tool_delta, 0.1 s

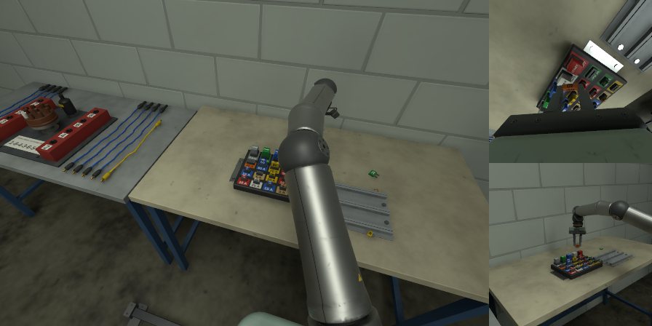R 210 563 644, -19 98 -6, 34 1 -94, 28. Base. Camera 688, 0 71 70, 100 0 0

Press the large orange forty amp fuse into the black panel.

R452486505498529474473 B500500500
